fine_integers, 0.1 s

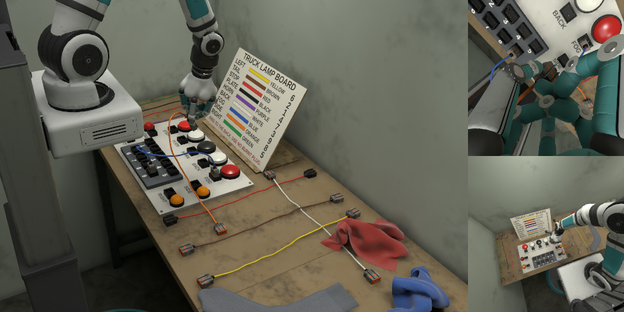R 389 131 219, -15 15 -98, -5 -99 -15, 14, tips 0 -21 151, 25 -8 108, -4 -5 134, -7 17 144, 20 7 93. Base. Camera -124 -1027 894, 41 73 -54, 87 -49 1
38916,13095,21913,-29801,612,2256,1436,0,-2070,15139,2523,-837,10797,-365,-520,13367,-684,1718,14439,1988,681,9281,0,0,0

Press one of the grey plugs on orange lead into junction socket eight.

34208,17628,20932,-29313,-186,4988,21,0,-23,14065,2552,-809,10885,-350,-507,13385,-158,-305,13249,1929,660,9380,-5,-6,2
